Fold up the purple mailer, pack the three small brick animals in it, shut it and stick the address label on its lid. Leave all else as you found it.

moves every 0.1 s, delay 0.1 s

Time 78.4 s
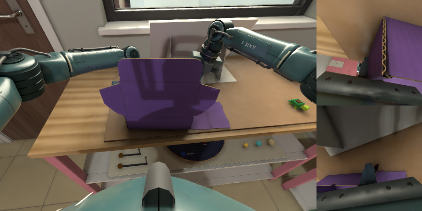C546 R543595371479598503598521499000e594541305 L480601331499577436600500499009e433541310 E500546

R513514477479500494500
R512501469481499492500
R507500465490498490500
R499501465497498490500
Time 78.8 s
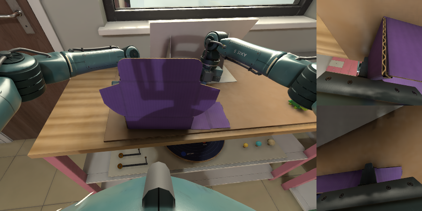C546 R547601362487597482599512496000e590544306 L480601331499577436600500499009e433541310 E500546

R490501469503499491500
R483501475511500494500
R476501480519500497500
R470501488522500499500
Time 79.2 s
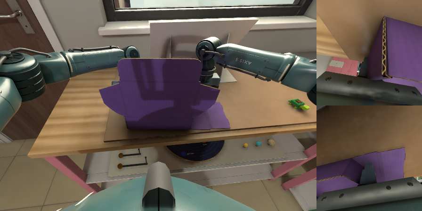C546 R542602347500600491600500498000e598543303 L480601331499577436600500499009e433541310 E500546

R466501497521499500500
R466500507513499500500
R468500514
R477500517
